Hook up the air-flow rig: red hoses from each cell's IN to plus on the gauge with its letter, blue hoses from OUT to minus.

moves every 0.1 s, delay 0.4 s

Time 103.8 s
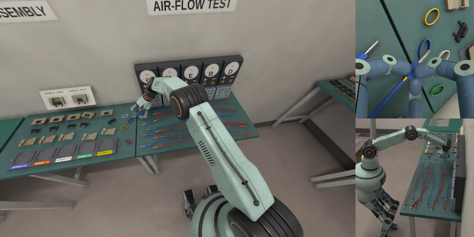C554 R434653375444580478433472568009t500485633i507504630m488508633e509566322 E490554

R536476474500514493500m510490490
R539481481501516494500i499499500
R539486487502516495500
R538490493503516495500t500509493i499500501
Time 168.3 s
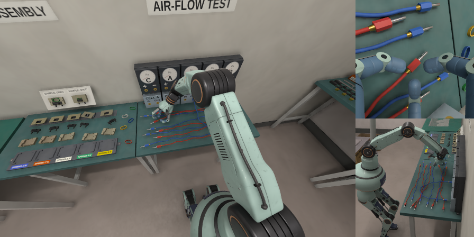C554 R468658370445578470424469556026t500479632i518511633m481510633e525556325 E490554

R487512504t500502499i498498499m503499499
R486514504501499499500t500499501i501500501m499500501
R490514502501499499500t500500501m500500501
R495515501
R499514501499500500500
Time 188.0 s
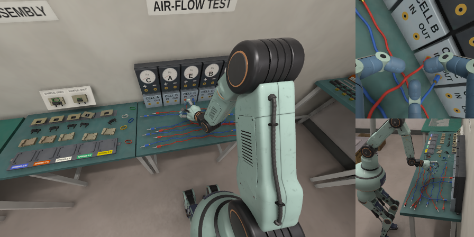C554 R512644381454545577573470561028t500478632i519510632m481511632e543532311 E490554

R471501492496481500500
R471500494497481499500
R471500496498481498500
R471500497499481497500
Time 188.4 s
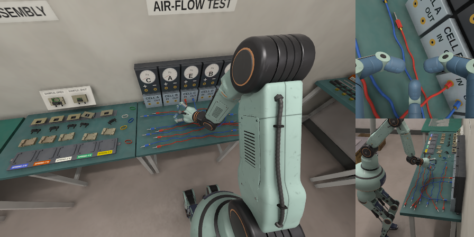C554 R500643373435548558557480580028t500478632i519510632m481511632e543530310 E490554

R470500498500481496500
R470500498501482495500
R470500499502483495500
R471500501503483494500
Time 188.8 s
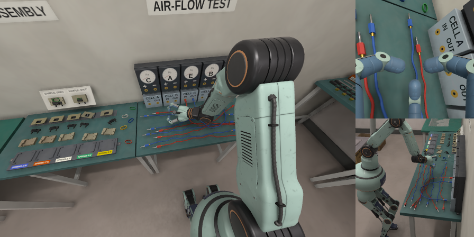C554 R487643370422552536532483593028t500478632i519510632m481511632e541532312 E490554

R470500503504483493500
R469501505505484492500
R468501510507485492500
R469502516508486492500
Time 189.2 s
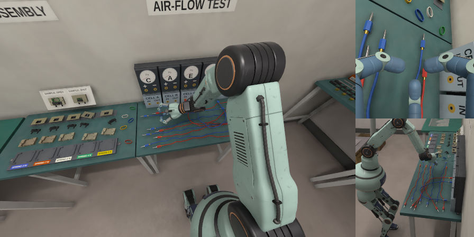C554 R474644369419557515505481598028t500478632i519510632m481511632e536535313 E490554

R470506522510488491500
R472512526511489491500
R477521521508491491500
R483528514505494492500
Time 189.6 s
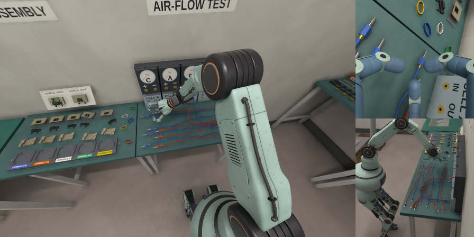C554 R460644371424566501479474594028t500478632i519510632m481511632e528540315 E490554

R489527506502497495500
R495522502501499497500
R498512500500499499500
hold
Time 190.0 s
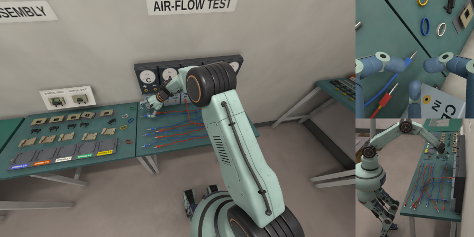C554 R449649381434575498459466585028t500478632i519511632m481511632e520550319 E490554

hold
hold
R497504503t500501500i498499499m501499500
R494509507501499500500t500503499i495498498m504498498
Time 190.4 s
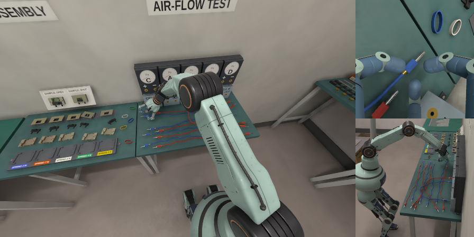C554 R445658382438579497454467583028t500478632i519511632m481511632e516558322 E490554

R493513508501498500500t500501500i499499500m501500500
R493514507501498500500t500503499i497498498m503498498
R496514505500499500500t500500501i500500501m500500501
R498514502t500502499i497498499m503498499
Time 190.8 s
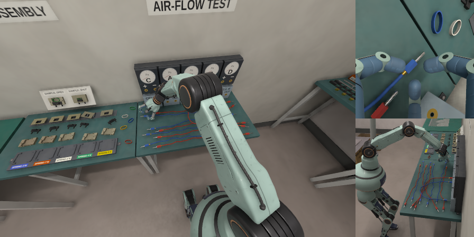C554 R445659383438579497454467583027t500478632i519510632m481511632e516559322 E490554

R500512501t500500501i500500501m500500501
R500510500500500500500i501501501m499500501
hold
R500503500
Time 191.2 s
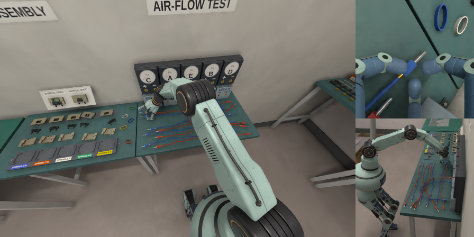C554 R442665386438579496452467581021t500481632i515509631m484509631e514567324 E490554

hold
R500503500500500500500t500504501i496498500m504498500
hold
R499503501
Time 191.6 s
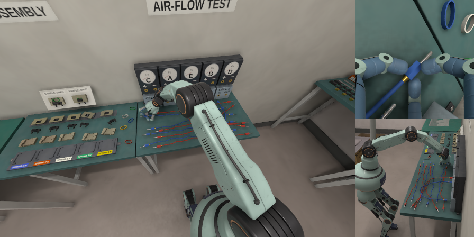C554 R442668386439579496452467581021t500482632i516509632m483509632e513570326 E490554

Rt500505500i496497500m504498500
R499503501t500499500i496497500m499500500
Rt500499500m499500500
Ri496498500
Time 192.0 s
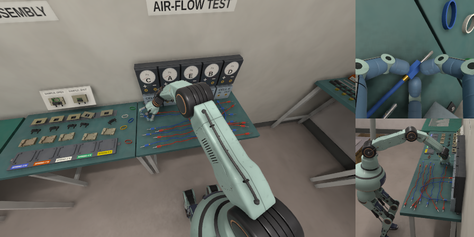C554 R442668386439579495452468582016t500484633i513508632m486508632e513570326 E490554

Rt500502499i498500499m503498499
Rt500505498i496499497m505497497
hold
hold
Rt500503498i498498499m504496497
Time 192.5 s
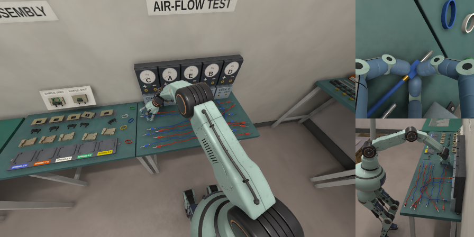C554 R442668386439579496452467581012t500485632i510505633m486508632e513570326 E490554

hold
Ri500499501
hold
hold
R499500500
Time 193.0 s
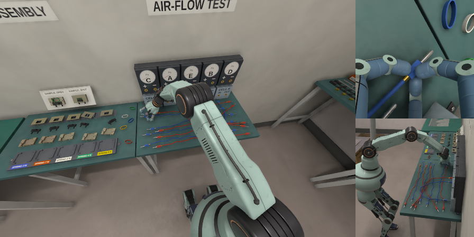C554 R442668386439579496452467582010t500486632i508505630m487508632e513570326 E490554

R499496500
R499491500t500504498m504495496
R500488500t500503499i502501502m503495498
R500492500
R500496500i501501501
Rt500503498m503496497
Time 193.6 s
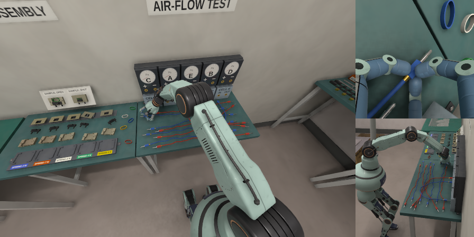C554 R442667386439579496452467582010t500485632i508504631m487508632e514569325 E490554

hold
Rm503497497
hold
hold
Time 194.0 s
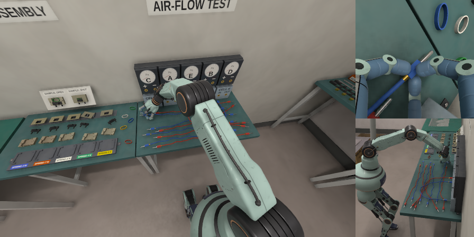C554 R442664386439579496452467581011t500485633i509505632m487508633e514567325 E490554

R500491500500500501500t500504497i499499499m504496496
R502481499500501502500t500505497i496497498m506494495
R510477495498505504500t500506496m507494494
R517477491496510506500
R523482488495513507500i499499499m507493494
R526487487494515507500
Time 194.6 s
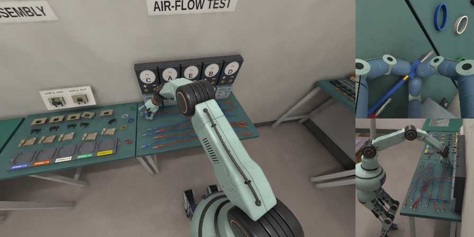C554 R442663386438578496452467581011t500485633i509505632m487508633e514566324 E490554

R526490486493516506500
R524492486494516505500i500500501
R523494487495516504500
R524494488495517503500
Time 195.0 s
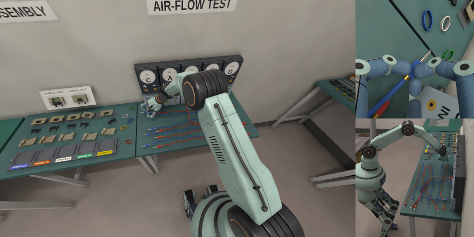C554 R448654383432573501466467588009t500486633i507504631m487508632e520554321 E490554

R525495489496517503500
R524496490497517502500t500507495m507492493
R525497493497518500500i501501501
R525498496497518500500i501500502
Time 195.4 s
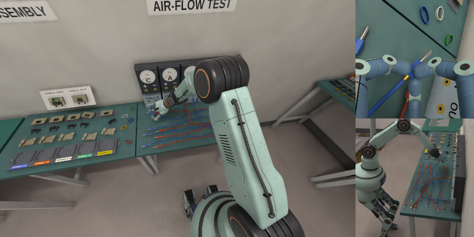C554 R459650377427568512491474596009t500486633i507504630m487508632e526543316 E490554

R524500498498518499500t500508495i500500501m509491492
R525502501499519498500t500507495i500500501m507492493
R524503504499518498500m508491492
R524504507499518498500m507492493
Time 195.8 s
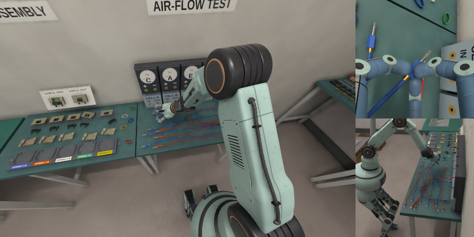C554 R470648373431567527517479596009t500486633i507504631m487508632e531534311 E490554

R524506510498518497500
R524507513498518497500
R524509515498518497500m508492493
R523510518498518497500
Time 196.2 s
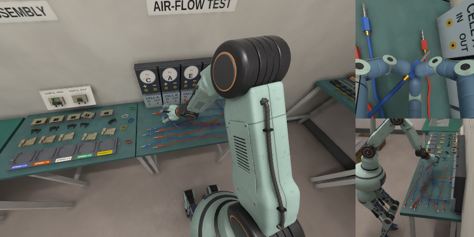C554 R481649373441568543542481589010t500486633i508504632m487508632e533530307 E490554

R521510523498518497500i499499500m508491492
R519511528499518498500t500508494i498499499m509491491
R512511532500515499500i497498499m510490491
R504510533501512500500
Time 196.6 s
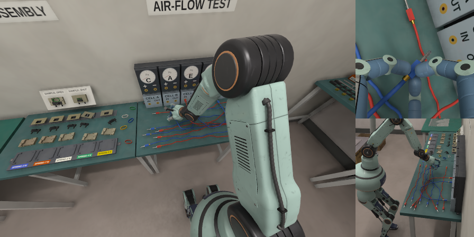C554 R492652379457572554564482575010t500486633i508504632m487508632e533530307 E490554

R499508529501507501500i498499500
R497505521502503501500i499499500
R498502511t500507495i500500501m508491492
Ri501500501m508492493
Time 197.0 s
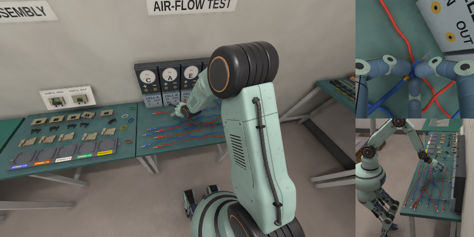C554 R500657390472574561580482558009t500486633i507504631m487508632e532535312 E490554

R500500500t500506496m507493494
hold
Rt500506495m508493493
hold
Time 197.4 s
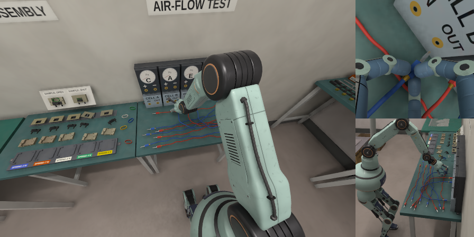C554 R500659399476573564584482552009t500486633i507504631m487507632e530540316 E490554

hold
hold
hold
hold
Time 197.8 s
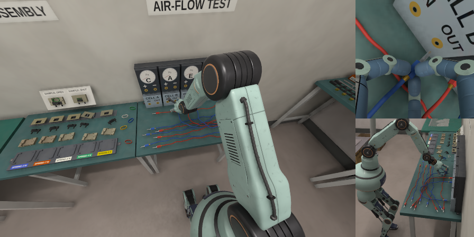C554 R500659399476572565584482552010t500486633i509504632m487507632e530540316 E490554

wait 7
R499500504501500500500
R498500508
R498500509501500500500
R498500508
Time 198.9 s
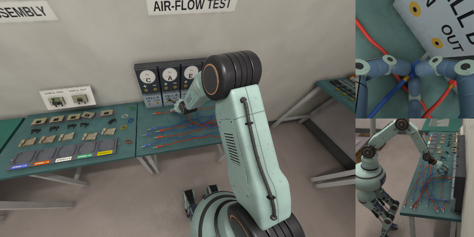C554 R499659399476572565584482552010t500486632i509504632m487508632e530540316 E490554

R499500507
R499500506
R499500505
R499499505501500500500
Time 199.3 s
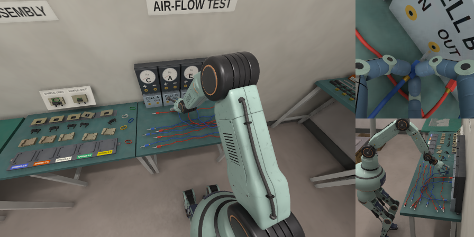C554 R499659402476572565584481552010t500486632i509504632m487508632e530542317 E490554

R499500504506500501500
R499500502510501501500
R500500501513501501500t500506497i497499497m507493494
R500499502514501500500i495498495m507494495
